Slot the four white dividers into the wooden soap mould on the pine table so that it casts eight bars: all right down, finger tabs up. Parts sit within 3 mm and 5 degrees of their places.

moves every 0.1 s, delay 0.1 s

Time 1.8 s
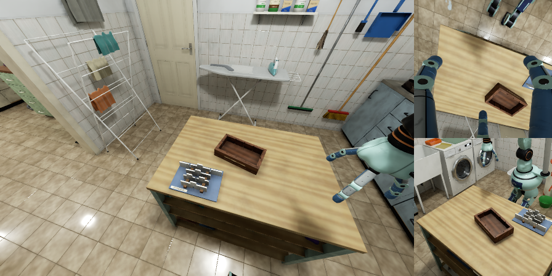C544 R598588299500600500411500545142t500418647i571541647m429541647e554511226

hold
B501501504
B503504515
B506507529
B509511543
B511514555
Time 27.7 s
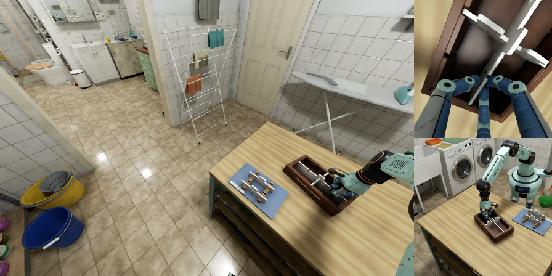C544 R651660325496600507589500546011t500485646i510508646m491508645e599557266

Rt500499500i503500501m497500501
hold
R500494500t500496500i504501501m495502501
R500484500t500496500
R497472501i503501500
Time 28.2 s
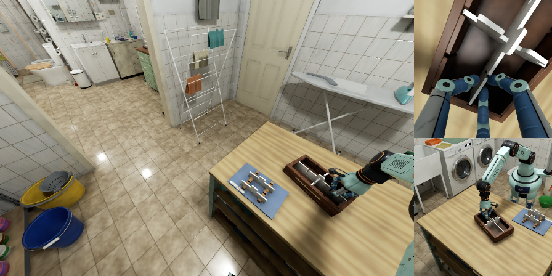C544 R651660325496600507589500546017t500484646i514509647m487508646e599556266

R490462502499499500500
R477465505499497500500
R462481508499496500500
R453495510498495499500
R449500511498495499500
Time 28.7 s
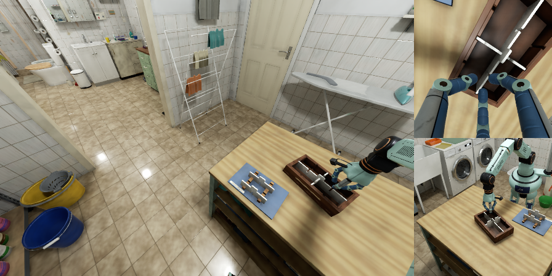C544 R642645327496600506587500549023t500481646i517510647m483510647e591546264

R449501510499495500500
R449500510499495500500
R449500510499495500500
R450501511499495500500
R449501511499495500500
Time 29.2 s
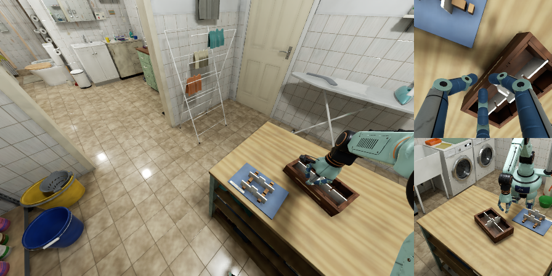C544 R611645333498600504581500558023t500481646i517510647m483510647e575537266

R450500510499496499500
R449500510499496500500
R450501511498495500500
R450502511498495500500
R450503510499495500500
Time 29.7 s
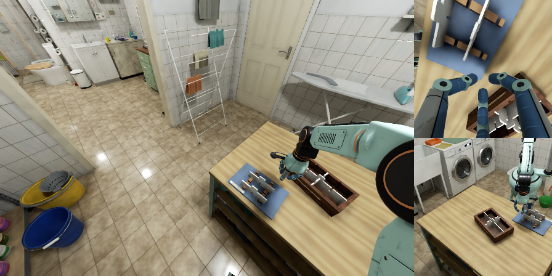C544 R583645339499600501576500565023t500481646i517510647m483510647e563535268

R460507508500496500500
R476512505500497500500
R489512502
R496506501
R499501500500500500500
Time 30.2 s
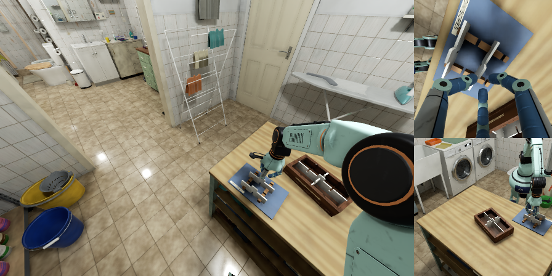C544 R568650342500600500572500569023t500481646i517510647m483510647e558537271

hold
hold
R501508500
R500516500
R500519500
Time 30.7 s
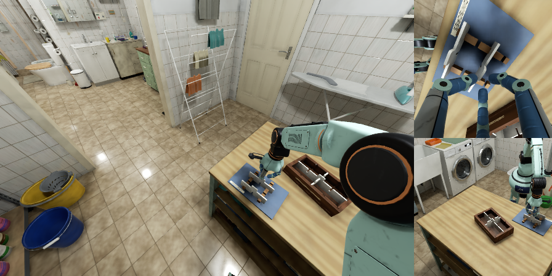C544 R568651342500600500572500569023t500481646i517510647m483510647e558537272

R500517500
R500509500
R500503500
hold
hold
Rt500504500i496497500m504498500
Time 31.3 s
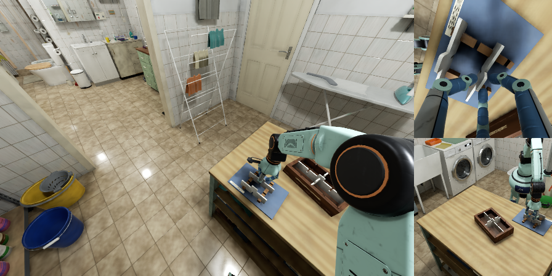C544 R568658342500600500572500569023t500481646i517510647m483510647e559540275

hold
Rt500504500i495497500m504497500
Rt500504500i495497500m504497500
Rt500504500i495498500m504497500
Rt500504500i495497500m505498500
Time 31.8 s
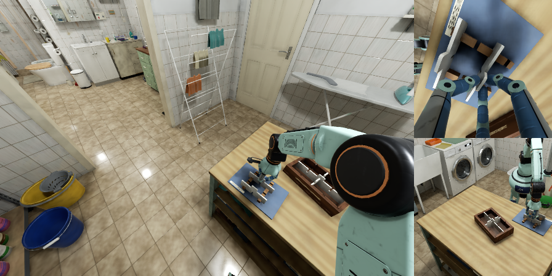C544 R568657342500600500572500569010t500487647i511506647m489506647e559540275

Rt500499500i495497500m505497500
Ri494496499m500500499
Rt500508497i492495495m508495496
Rt500521489i478487482m522487483
Rt500530480i468481467m533481469
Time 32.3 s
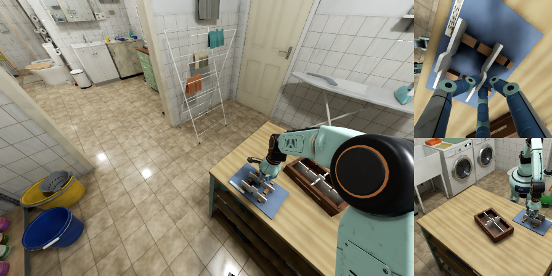C544 R568657342500600500572500569003t500487647i505504647m493505646e559540275

Rt500531477i466479463m534480464
R500494500m534480465
R500483500499500501500
R501469500t500530479i467479464m533480466
R502457500
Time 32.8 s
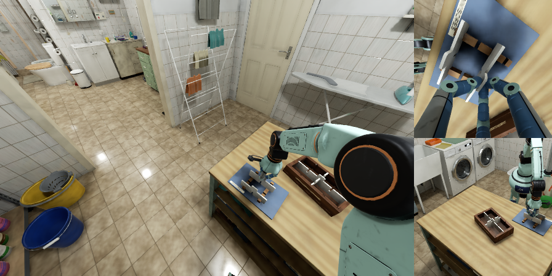C544 R568653342499600499572501569000t500490645i504504645m495504645e559539273

R508455499500496500500
R518462497500490501500
R529476496499485501500
R537488495499483501500
R539497494500482501500
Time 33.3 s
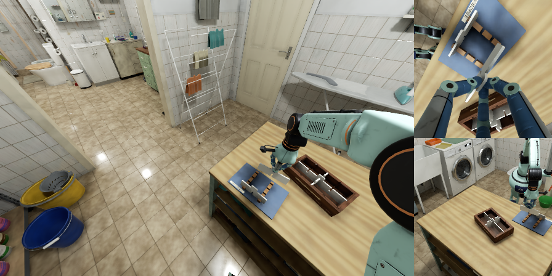C544 R580634340498600499557502582000t500490645i504504645m494504645e562532265

R540500494500482501500
R541501494500482500500
R540500494500482500500
R541500493500481501500
R541500494500481501500
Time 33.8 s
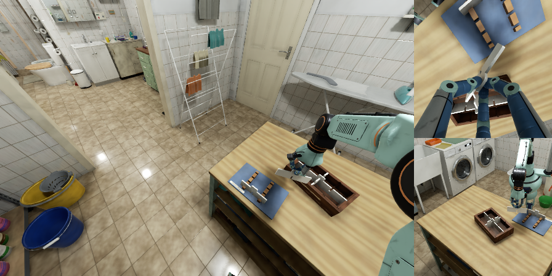C544 R602634336496600498526503597000t500490645i504504645m494504645e571535265

R541500494500482500500
R540501494500482500500
R541501494501481500500
R541501494501482500500
R540500494500482500500
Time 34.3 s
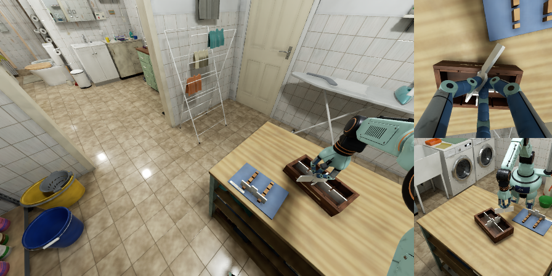C544 R624634333496600498491502600000t500490645i504504645m494504645e582541266

R541500494500481501500
R540501494500482501500
R540501493500482500500
R535505494500484500500
R524511497500489500500
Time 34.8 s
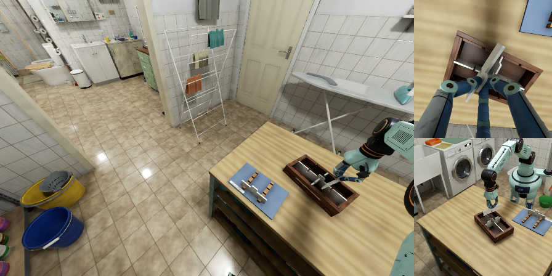C544 R644634330495600496461502592000t500490645i504504645m494504645e591550267

R513511499500494500500
R504506500
hold
hold
R500499500
